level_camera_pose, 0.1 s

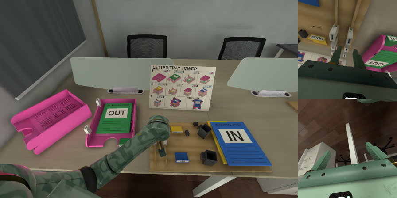R 345 679 -88, 14 91 39, -94 1 33, 110. L 34 552 321, 1 90 43, -100 0 1, 36. Base. Head 20 44. Camera 1404, 0 69 72, 100 0 0
R586670228514591539406501533110 L509638330501590543400500501036 B500500500 E500500

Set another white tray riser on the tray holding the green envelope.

L508642330 E500501
